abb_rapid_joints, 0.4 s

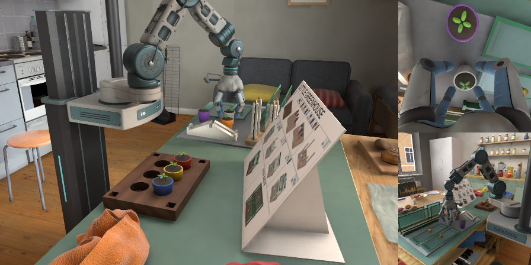R joints 21 -75 27 111 0 42 -4, 433 241 856, 0 0 -100, 52 85 0, 70, tips 0 -45 158, 44 0 157, 0 44 157, -45 0 157. Torso joints 579. Base. Camera 795 -989 1234, -35 87 -35, 93 38 1
MoveAbsJ [21.0,-75.3,27.4,110.7,0.4,41.8,-4.4], vmax, fine, tool0;
g_MoveTo 70.1;
Set_thumb [0.0,-44.7,157.8];
Set_index [44.5,0.0,157.2];
Set_middle [0.0,44.4,157.5];
Set_ring [-44.6,0.0,157.4];
Set_torso [579.0];
Set_base [0.0,0.0,0.0];

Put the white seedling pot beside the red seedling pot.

MoveAbsJ [19.6,-73.7,27.4,111.8,0.3,40.5,-4.5], vmax, fine, tool0;
g_MoveTo 68.3;
Set_thumb [0.0,-41.7,157.8];
Set_index [42.5,0.0,157.2];
Set_middle [0.0,42.0,157.4];
Set_ring [-42.2,0.0,157.4];
Set_torso [577.7];
Set_base [0.1,0.0,0.0];
